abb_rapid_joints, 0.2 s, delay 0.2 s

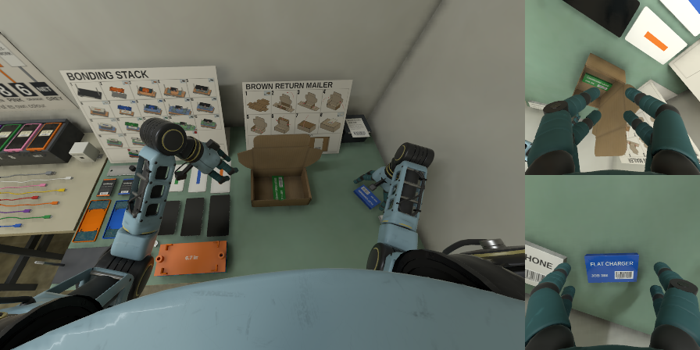R joints 4 10 31 95 7 -104 -54, 376 -457 901, 0 0 -100, 92 40 0, 111, tips 19 -64 131, 19 63 131, -19 64 131, -19 -64 131. L joints 17 12 -21 116 38 -103 -116, 444 63 1056, 17 -44 -88, 90 43 -4, 33, tips 18 24 132, 19 -24 131, -19 -24 131, -19 24 131. Torso joints 853. Base. Head -7 59. Camera 120 -9 1537, 51 -6 -86, -12 -99 0
T_ROB_R: MoveAbsJ [4.5,10.4,31.2,94.6,6.8,-103.6,-54.1], vmax, fine, tool0;
T_ROB_R: g_MoveTo 110.9;
T_ROB_R: Set_thumb [18.7,-63.7,131.2];
T_ROB_R: Set_index [18.6,63.4,131.1];
T_ROB_R: Set_middle [-18.6,63.9,131.4];
T_ROB_R: Set_ring [-18.6,-64.0,131.1];
T_ROB_L: MoveAbsJ [16.9,11.7,-20.7,116.4,38.2,-103.4,-116.2], vmax, fine, tool0;
T_ROB_L: g_MoveTo 32.6;
T_ROB_L: Set_thumb [18.3,24.5,131.6];
T_ROB_L: Set_index [18.6,-24.4,131.4];
T_ROB_L: Set_middle [-18.6,-24.2,131.1];
T_ROB_L: Set_ring [-18.6,24.1,130.9];
Set_torso [853.1];
Set_base [0.0,0.0,0.0];
Set_head [-6.8,59.0];

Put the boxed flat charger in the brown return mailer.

T_ROB_R: MoveAbsJ [4.3,10.4,30.5,88.7,6.9,-97.6,-55.0], vmax, fine, tool0;
T_ROB_R: g_MoveTo 96.1;
T_ROB_R: Set_thumb [18.7,-57.5,131.6];
T_ROB_R: Set_index [18.6,56.2,132.0];
T_ROB_R: Set_middle [-18.6,57.3,132.3];
T_ROB_R: Set_ring [-18.6,-56.7,132.1];
T_ROB_L: g_MoveTo 32.9;
T_ROB_L: Set_ring [-18.6,23.7,130.9];
Set_base [-0.1,0.0,0.0];
